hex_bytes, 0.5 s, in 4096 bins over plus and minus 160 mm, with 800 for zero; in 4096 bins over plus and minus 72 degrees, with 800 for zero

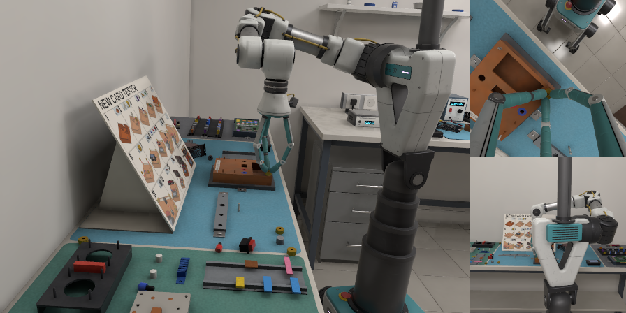R 111 340 974, 0 100 0, 25 0 -97, 5, tips 0 -9 200, 7 6 200, -9 1 199. Base. Camera 398, 2 31 95, 100 -6 0

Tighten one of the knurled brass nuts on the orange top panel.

80A7FB7C2802801681D9C8007678058A9842812776865818800800800
